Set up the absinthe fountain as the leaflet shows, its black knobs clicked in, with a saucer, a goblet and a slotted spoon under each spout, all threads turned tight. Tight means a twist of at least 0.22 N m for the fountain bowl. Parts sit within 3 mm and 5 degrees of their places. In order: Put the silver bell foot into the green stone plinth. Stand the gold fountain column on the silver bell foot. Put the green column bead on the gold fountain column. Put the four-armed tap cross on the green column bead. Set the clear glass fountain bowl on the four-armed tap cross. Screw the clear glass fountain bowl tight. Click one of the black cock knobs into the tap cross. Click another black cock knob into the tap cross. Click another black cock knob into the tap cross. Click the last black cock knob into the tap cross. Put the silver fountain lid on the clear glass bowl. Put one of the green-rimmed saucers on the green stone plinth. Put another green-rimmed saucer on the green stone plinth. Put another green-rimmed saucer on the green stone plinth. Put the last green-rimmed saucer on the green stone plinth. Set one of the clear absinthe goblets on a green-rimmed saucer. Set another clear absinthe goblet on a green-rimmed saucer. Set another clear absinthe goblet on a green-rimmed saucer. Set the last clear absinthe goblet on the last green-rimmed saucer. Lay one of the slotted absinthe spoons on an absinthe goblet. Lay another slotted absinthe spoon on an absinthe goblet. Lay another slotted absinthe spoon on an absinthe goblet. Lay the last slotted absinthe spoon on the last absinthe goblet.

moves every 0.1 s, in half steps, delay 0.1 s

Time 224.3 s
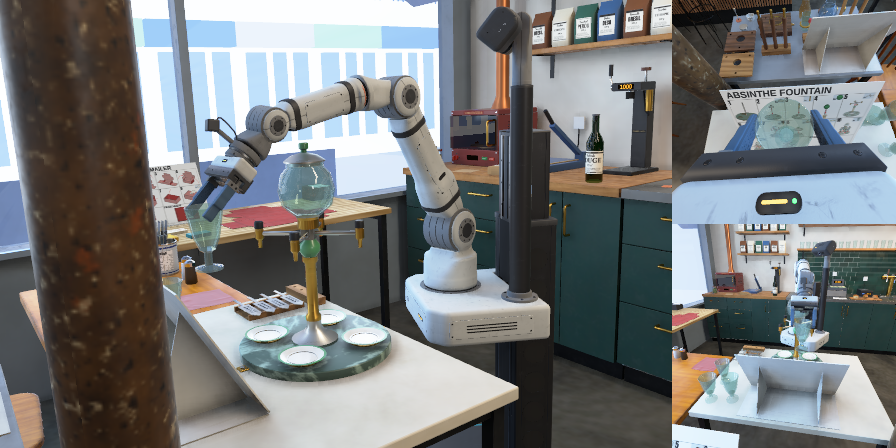C511 R434548532440571463447499585075e540494616

R616538474498520498500
R616546484498524498500
R614554496500528498500
R614558506500532500500
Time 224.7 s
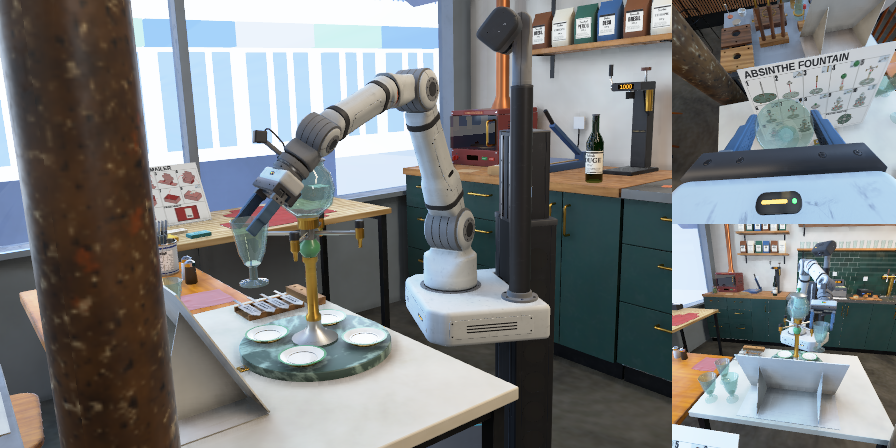C511 R457557527435571472460500592075e551491616

R608560520500540500500
R607564534500546500500
R599568549500554498500
R591570565498558498500
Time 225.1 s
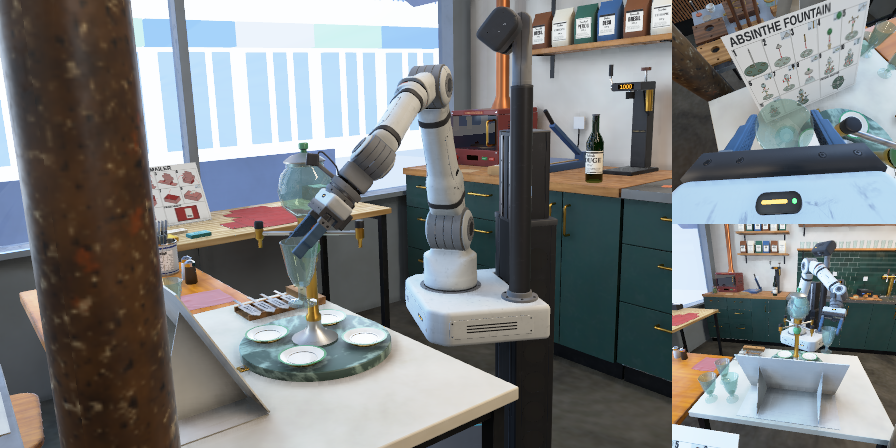C511 R479569531430570491486499599075e558490614

R583570579498560498500
R579570589500556498500
R573568595502550498500
R569568599502544498500
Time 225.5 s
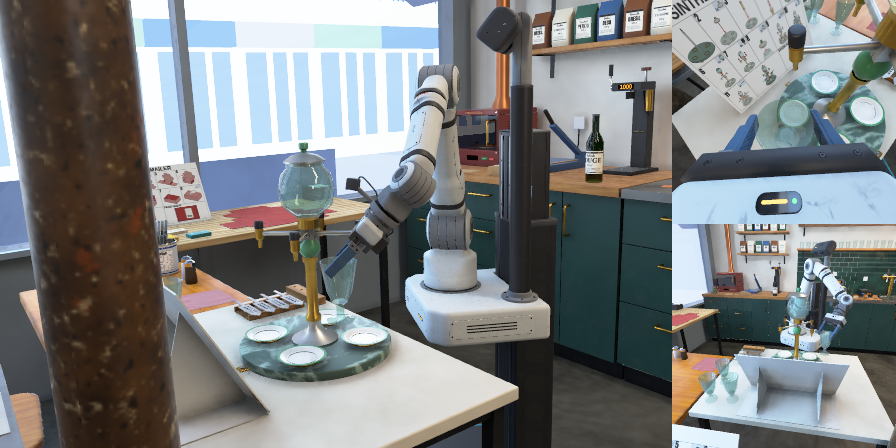C511 R496583547431571517525500597075e562490611

R565564597500538498500
R563560593500530498500
R551548577500522498500
R537534555500516498500
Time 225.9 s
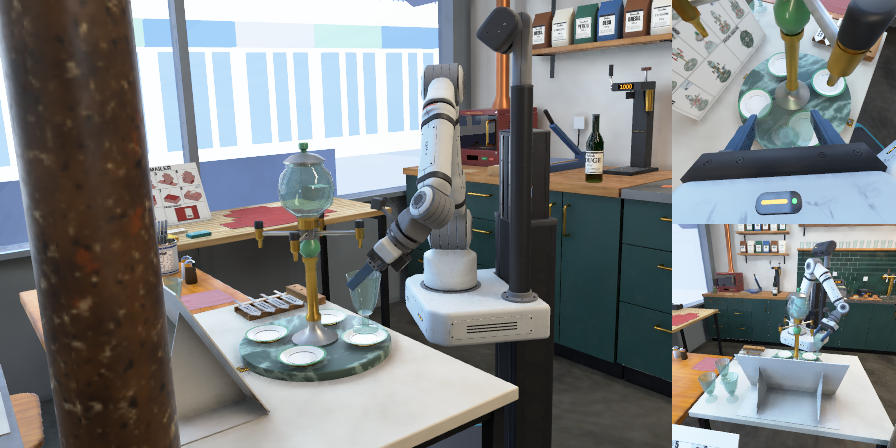C511 R507594563437571531545500589075e564490612

R518518530
hold
hold
hold
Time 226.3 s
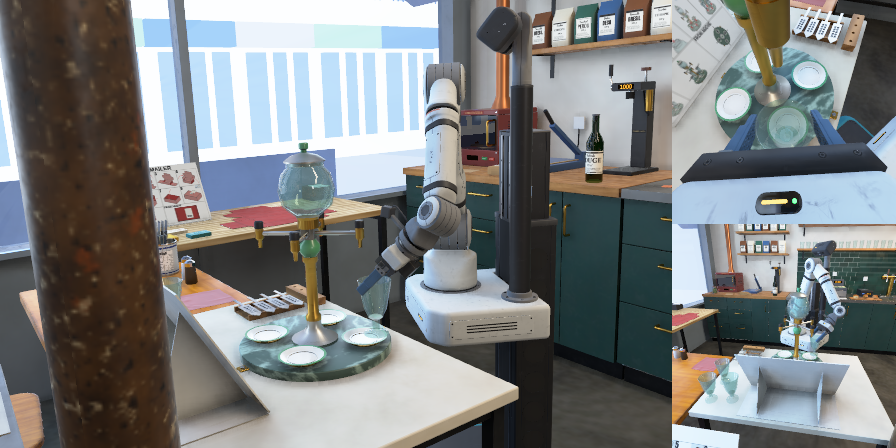C511 R512598571439571536551500586075e565489613

R482502514
R466508524500502502500
R464514527
R476518516
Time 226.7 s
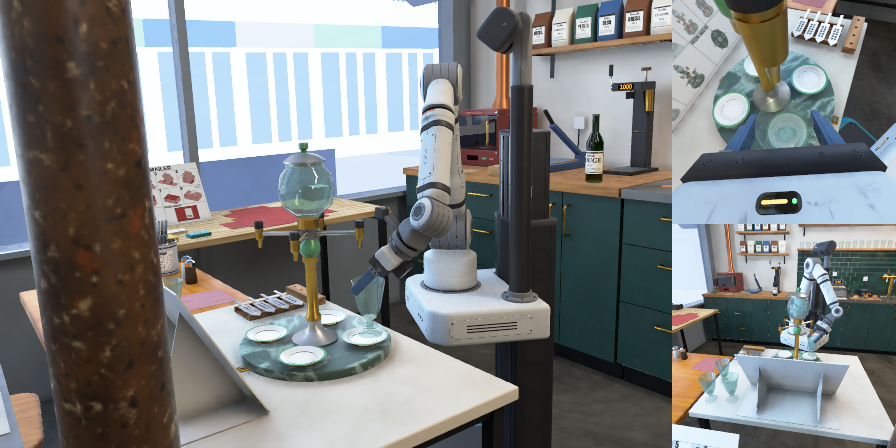C511 R507600575439571536552500586075e562489613

R490516508
R496514504
R500508500
hold
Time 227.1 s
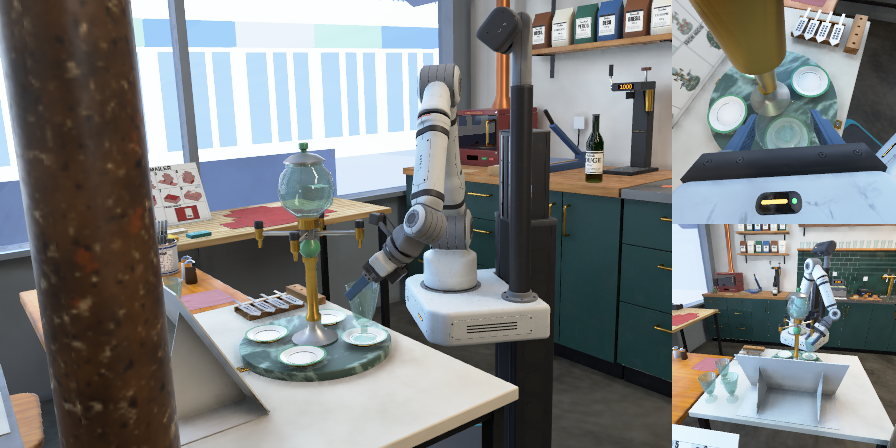C511 R506603576439570537552500586075e561490612

hold
R500500500500500500500
hold
hold
hold
R500498500
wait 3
R500500500500500500525
hold
hold
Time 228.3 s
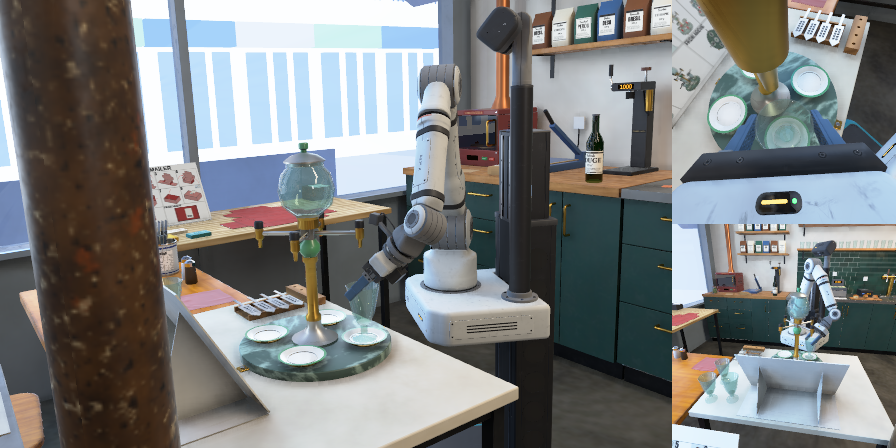C511 R506603575439570537552500586075e561490612

hold
hold
hold
hold
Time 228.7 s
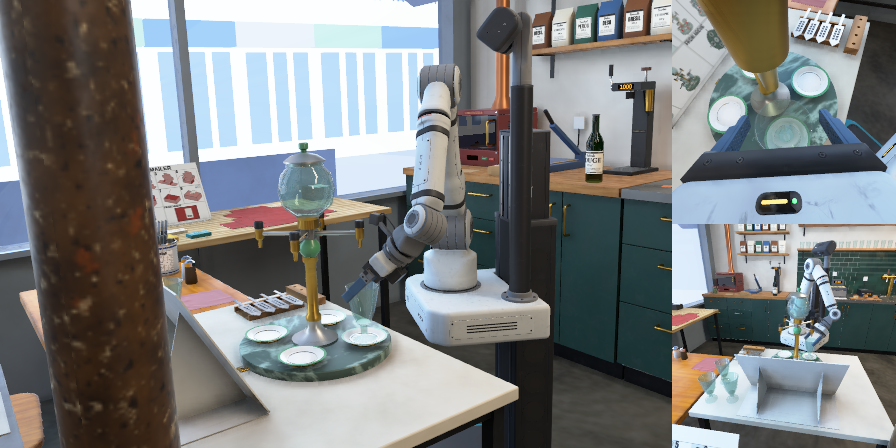C511 R506603575439570537552500586100e561490612

hold
R522498488
R544496475
R558492465
R554482467500498500500
R536452477
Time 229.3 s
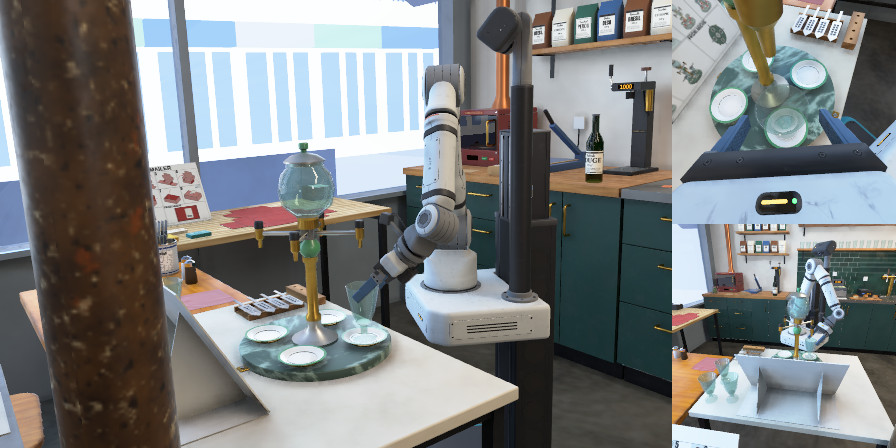C511 R514601571439570537551500586100e565490610

R516420490500496500500
R496392500500496500500
R486380504500496500500
R478372506500496500500
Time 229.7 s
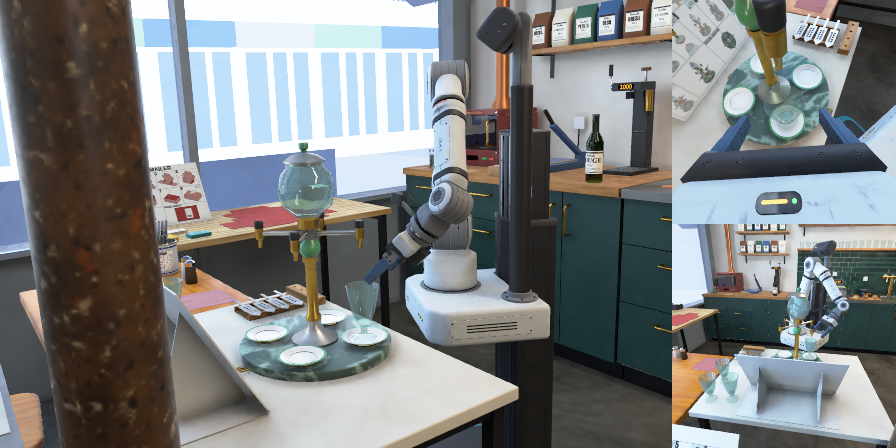C511 R517585568438570535549500587100e568486623

R472372510502496500500
R468374512502496502500
R464376513502496502500
R458378513500494502500
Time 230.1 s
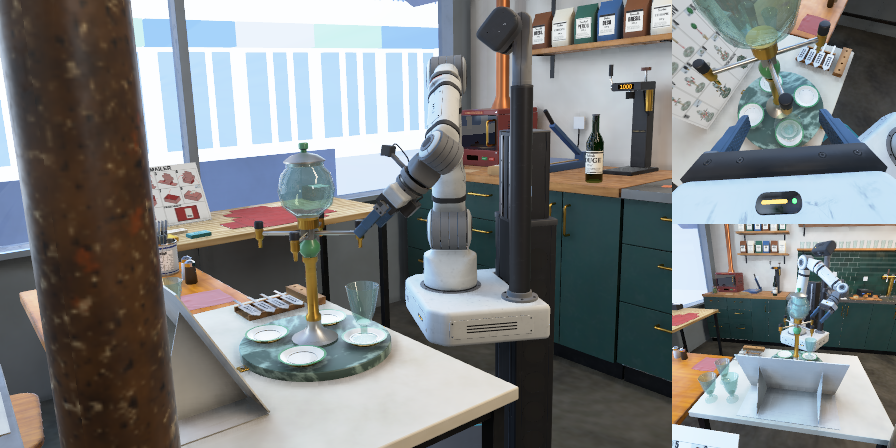C511 R512563570437570533546500589100e570484634

R452380515500494500500
R444384515500492500500
R434390517502490500500
R422402521500486502500
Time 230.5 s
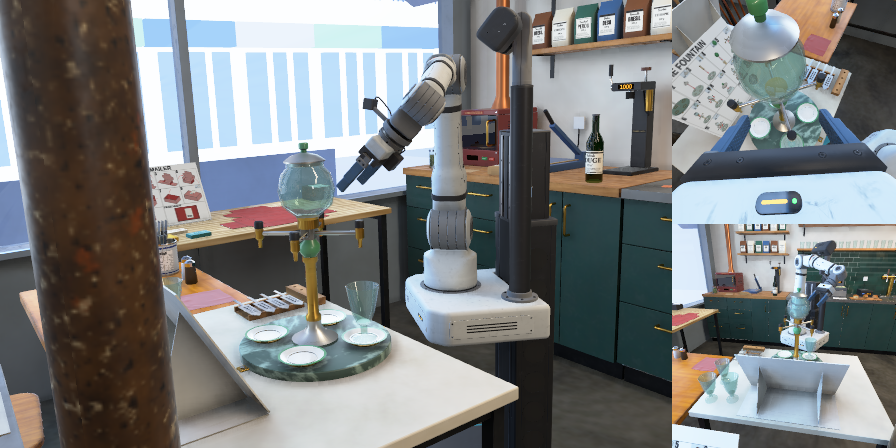C511 R501536573436571529541500591100e571483643

R410416527500484500500
R398436533500478500500
R389456540500474500500
R385482546500470500500
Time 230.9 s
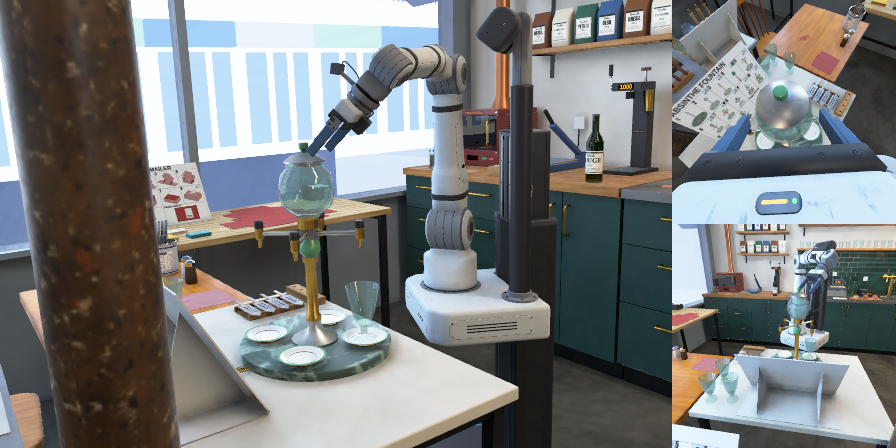C511 R486521578434571523532500595100e572483645

R385502552500468500500
R389524554500466498500
R395538556500464498500
R399552555500466500500
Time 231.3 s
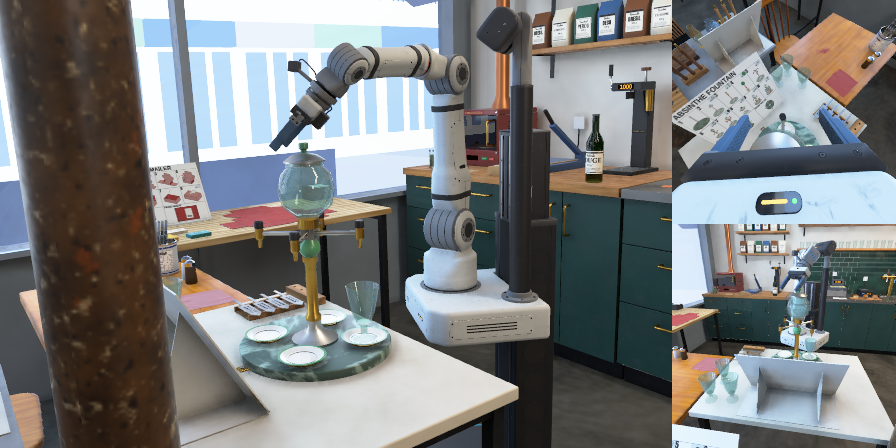C511 R460521589432573506508500600100e571483647

R403562555500468500500
R409570555500470500500
R411576553500472500500
R415582551500474500500
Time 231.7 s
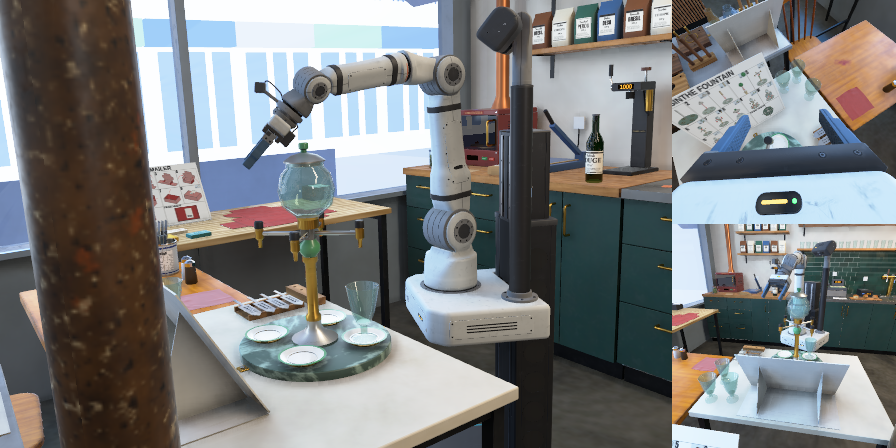C511 R441533600432573490486500599100e565483644

R417588549500478500500
R421592549500480502500
R423594547500482502500
R425596543500486502500
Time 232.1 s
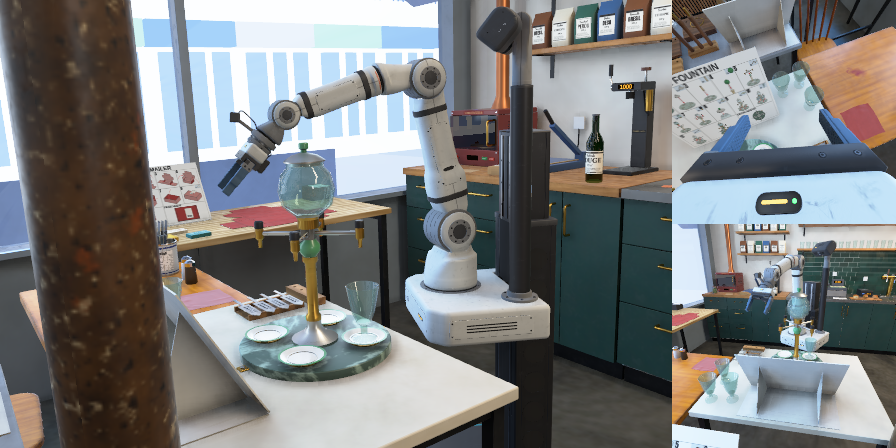C511 R425550610434573480470500596100e550486643

R425598541500488502500
R427598539500488502500
R429600539498490502500
R431602537498490502500
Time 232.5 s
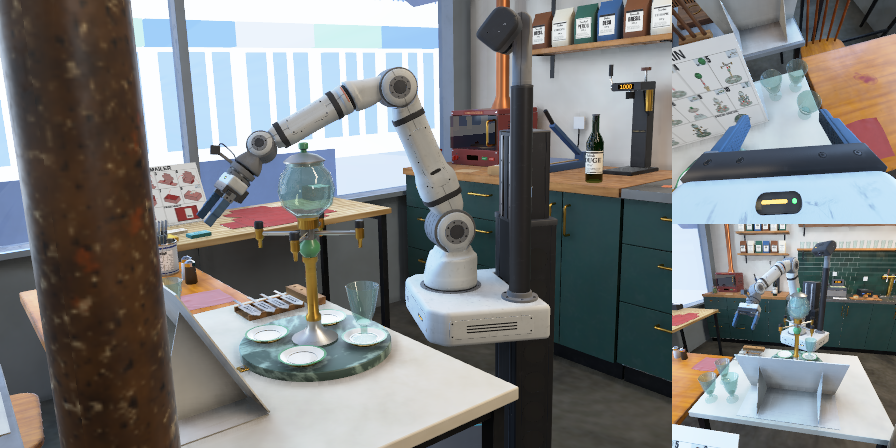C511 R410570619436572474462500593100e531492643

R430602533500492502500
R432600531500492502500
R436594525500494504500
R448576517500494504500
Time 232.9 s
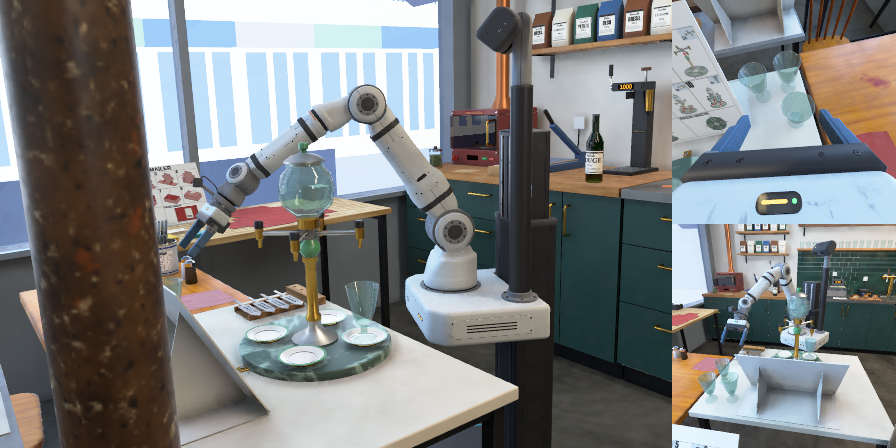C511 R398588625437572470458500591100e517500645

R462554507500496502500
R480528500
hold
hold
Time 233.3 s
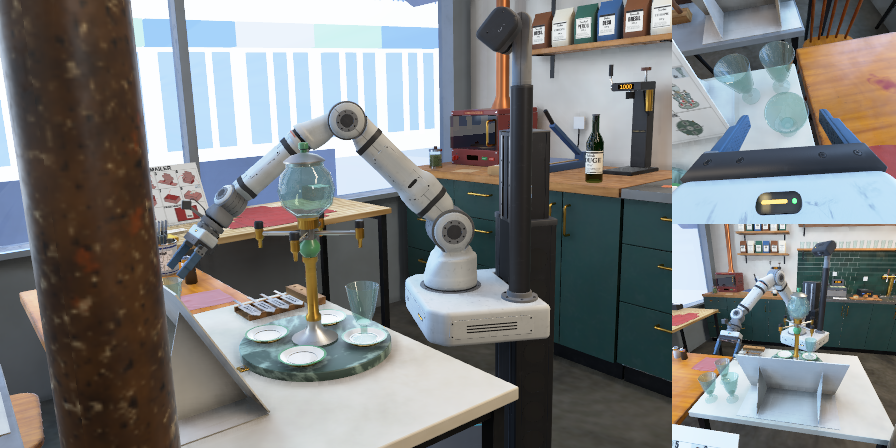C511 R390600627437571468455500589100e506508646

hold
hold
R490512498500498500500
R482524496
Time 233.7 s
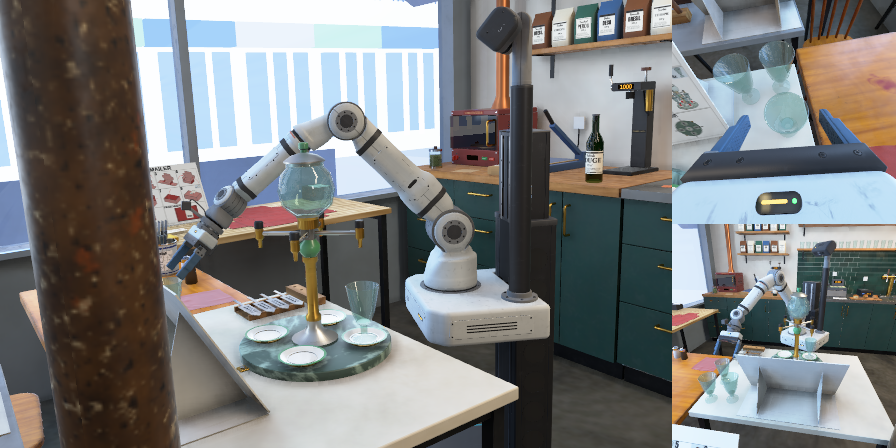C511 R389601627437571468455500589100e505509646

R478530494
R482524492
R484518490
R484520492
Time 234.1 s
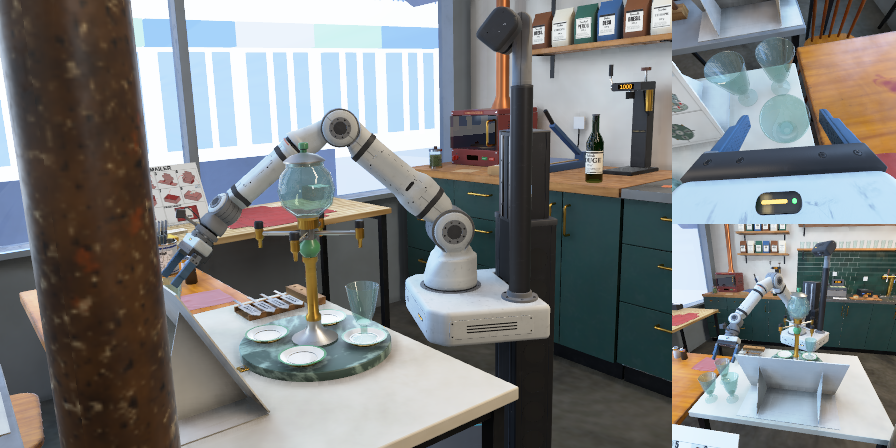C511 R386606626437571468454500589100e502512646

R484520492
R486516494
R492510494
hold
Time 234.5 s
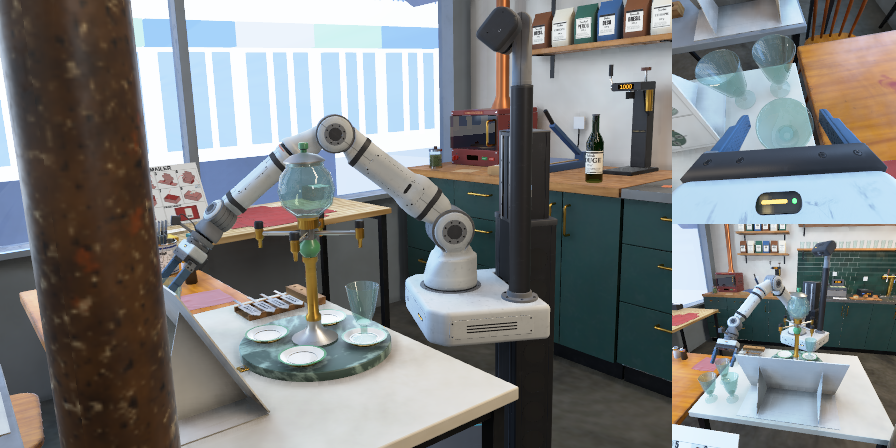C511 R382610624437571468454500589100e498517645

R500498500
R500498500500500500460
R500498500500500500460
R500500500500500500460
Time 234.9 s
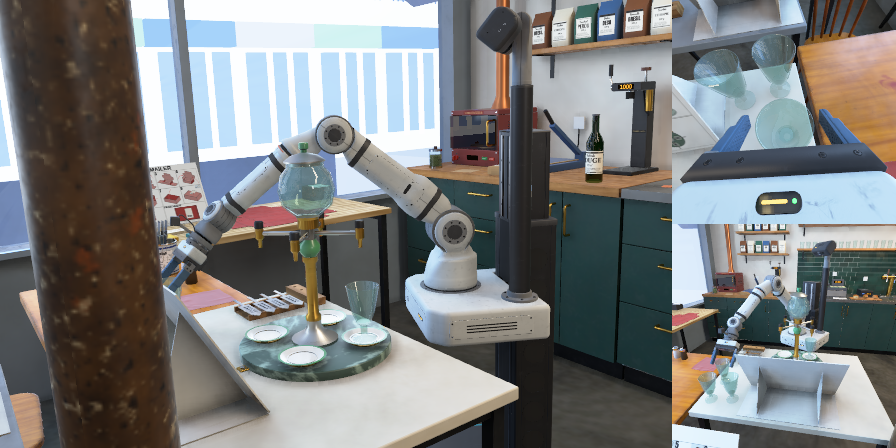C511 R382610624437571468454500589090e498517645

R500500500500500500460
R500500500500500500460
R502500500500500500490
R502500500500500500490
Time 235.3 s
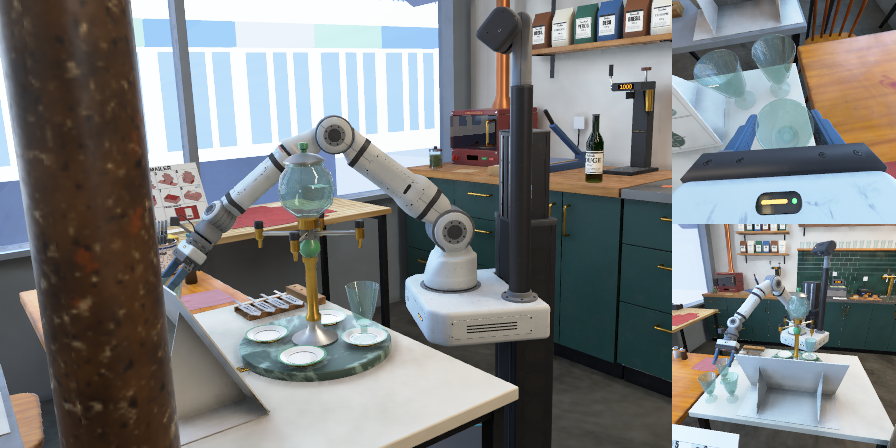C511 R382610624437571468454500589075e498517645

R500500500500500500490
hold
hold
hold
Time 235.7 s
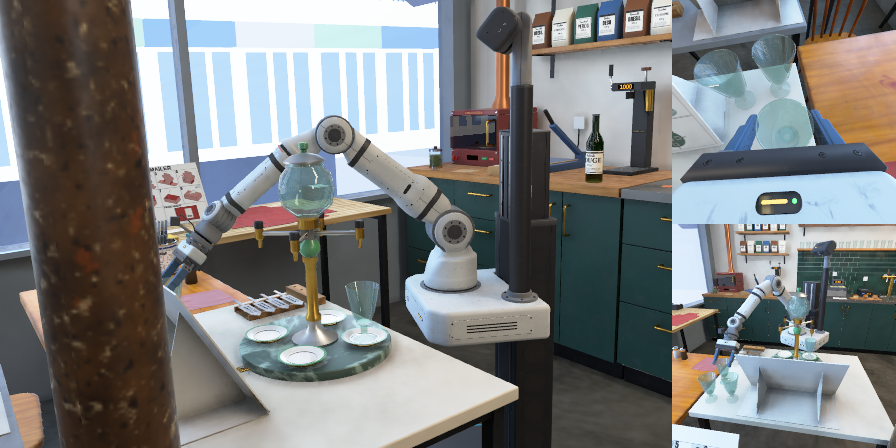C511 R382610624437571468454500589075e498517645

hold
R502480500
R508460500500496500500
R532440496500486500500
R560436491500476500500
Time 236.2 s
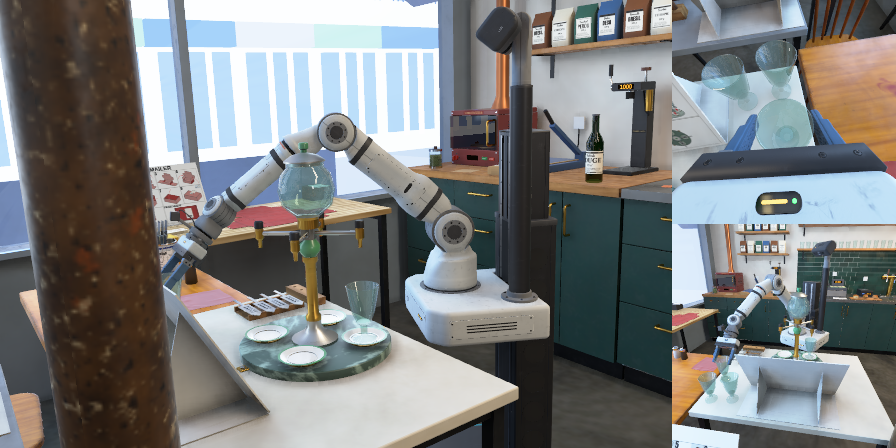C511 R385604624439571466451500587075e501513645

R592444487500464500500
R616458484500454500500
R630474482500446500500
R634480482500444500500
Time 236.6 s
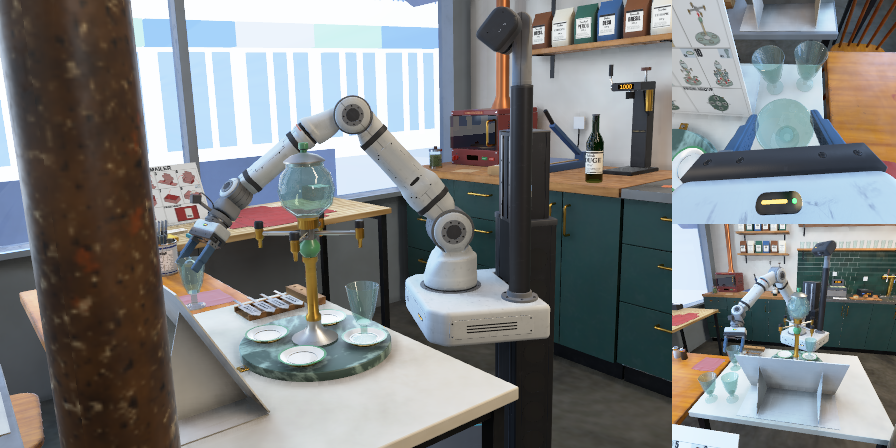C511 R405594621451571450428500570075e514502648

R634488482500446500500
R636492484500450500500
R636496484500452498500
R636498486500454498500
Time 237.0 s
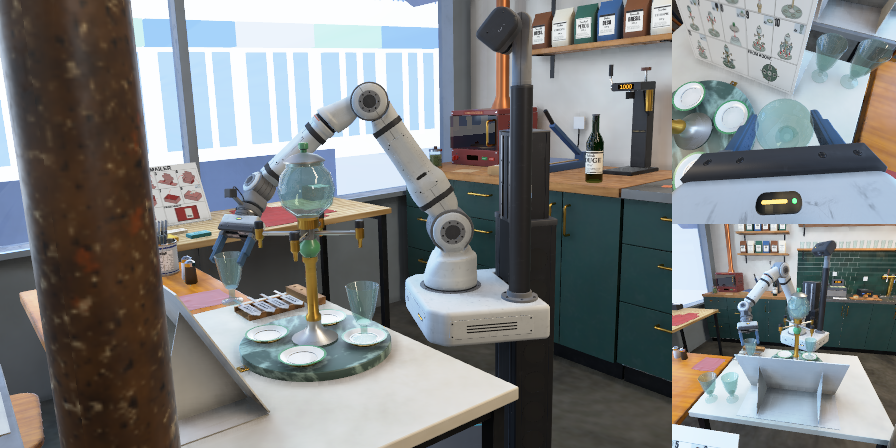C511 R432592617470571436409499541075e525495650

R634502486500454498500
R636504486500454500500
R634506488500456500500
R634512490500460500500
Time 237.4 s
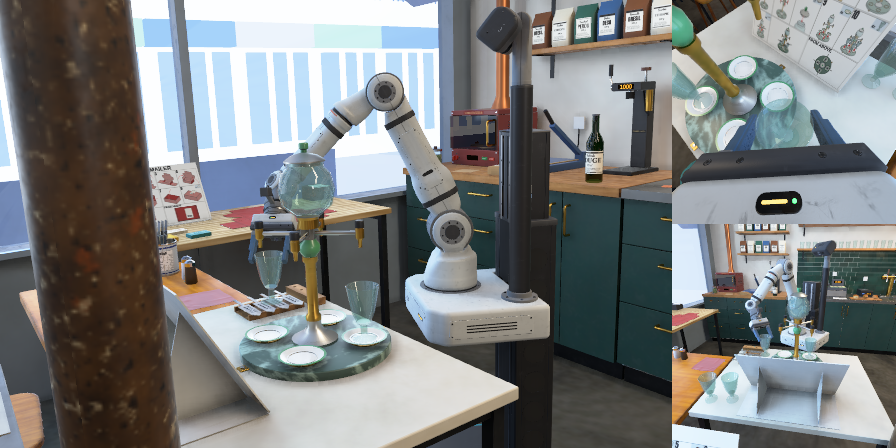C511 R458593614491571430401499512075e535490650

R628518490500466498500
R618522490500474498500
R596520493500482498500
R568518495500490500500
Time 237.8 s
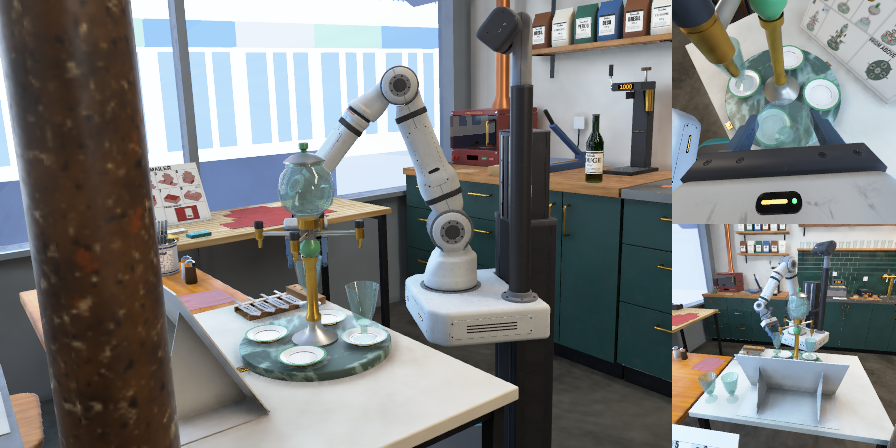C511 R482597612504571429400500494075e543487650

R536510497
R514504500500498500500
hold
hold
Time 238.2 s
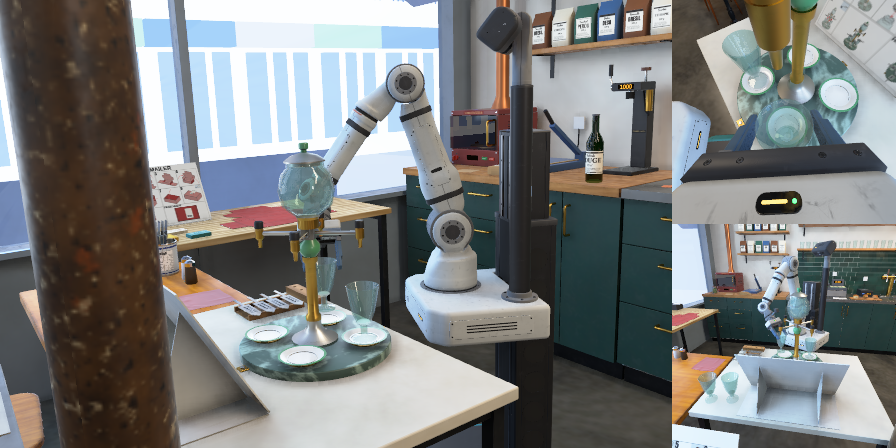C511 R486598612506571430400500491075e545487649

hold
R502502478
R503508458
R505514456
R504516472
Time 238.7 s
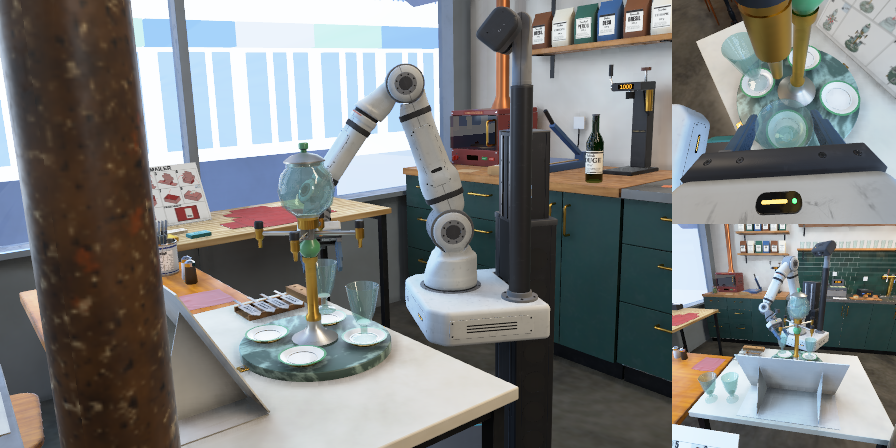C511 R486599607506571430400500491075e544487647

R502516490
R500514496
R500508500
hold
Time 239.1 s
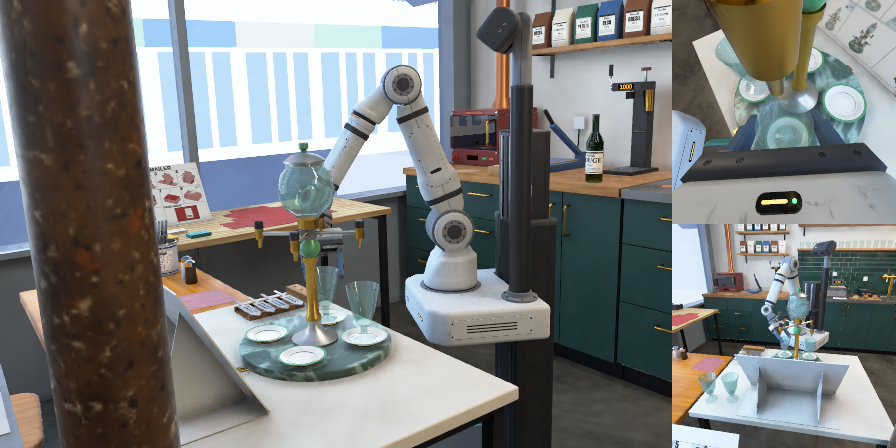C511 R487602604506571430400500491075e542488647

R500502500500500500500
hold
hold
R500498500
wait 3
R500500500500500500525
hold
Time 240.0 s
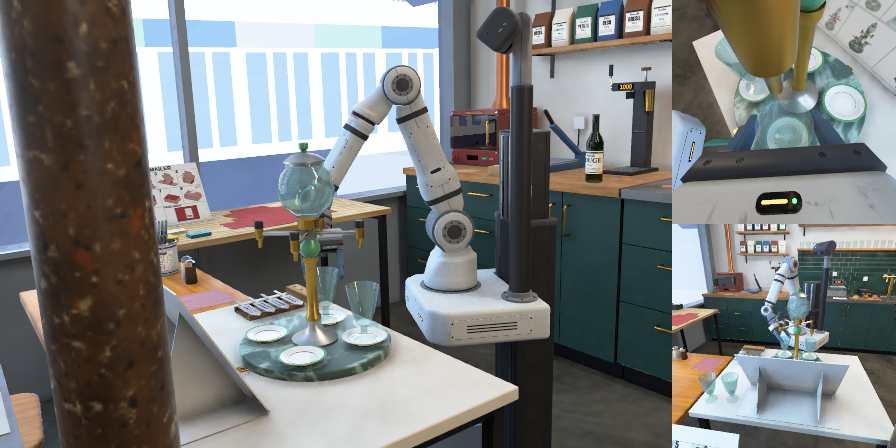C511 R487602605506571430400500491075e542488647

hold
hold
hold
hold
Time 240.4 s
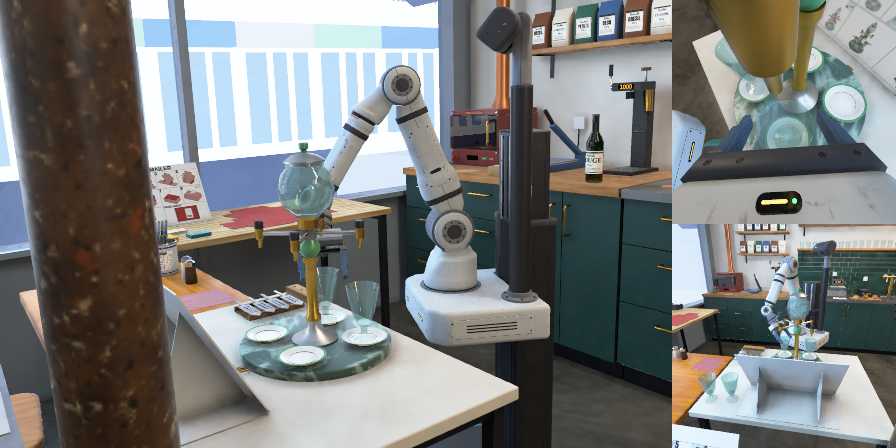C511 R487602604506571430400500491097e542488647

hold
hold
R498498526
R495496552
R491494574502502500500
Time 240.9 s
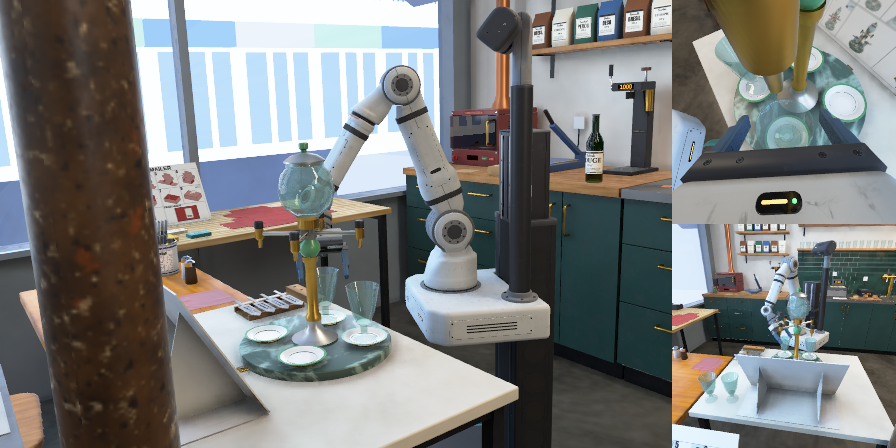C511 R487602607506571429400500491100e542488649

R483490576506506500500
R459482571520516500500
R429472561532526500500
R401466541540536499500
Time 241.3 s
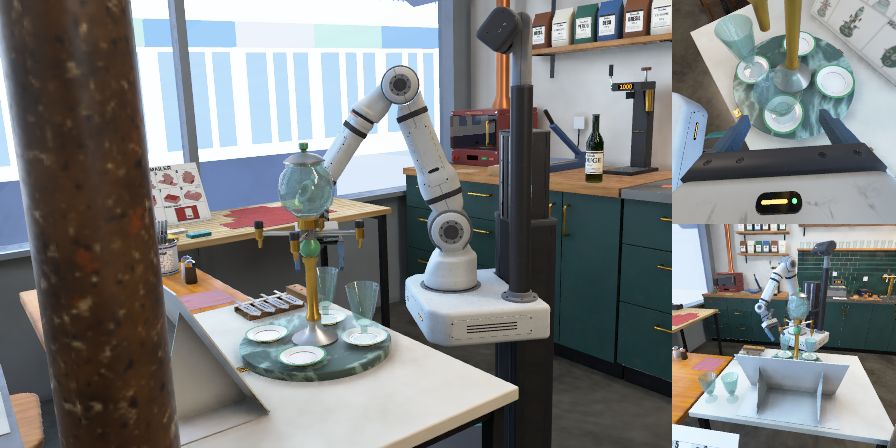C511 R481600622501576435400500499100e545487651

R382466524538544497500
R372468504530552496500
R370472490522558494500
R370478480514560496500
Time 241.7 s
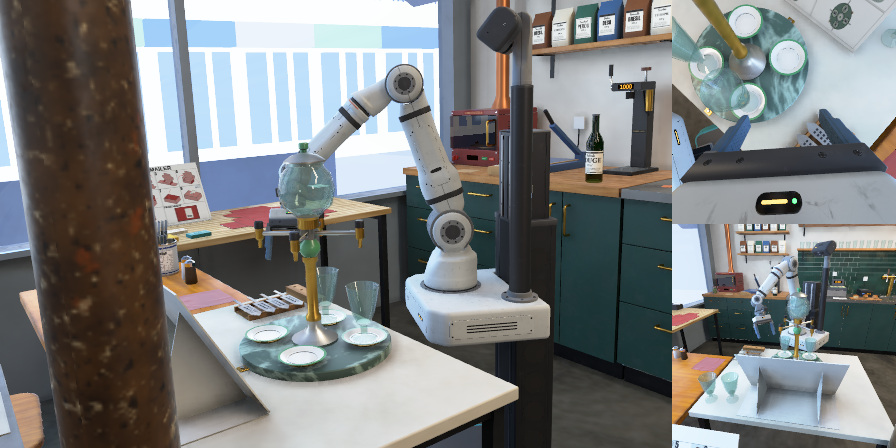C511 R458593626487589456404501530100e541488648

R370482476508562498500
R370486470504562498500
R372488468502562500500
R371492464500562504500
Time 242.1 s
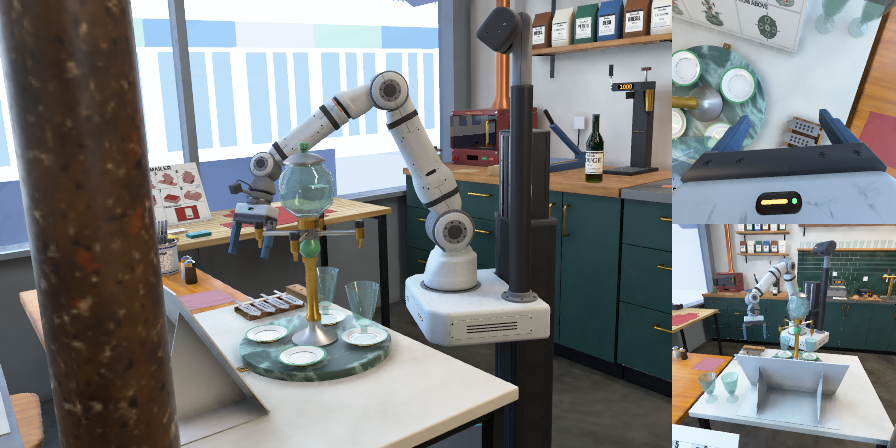C511 R435590623476592468422501562100e532492645

R371496464496562506500
R371500462494560510500
R371504462494558512500
R373510464494556518500
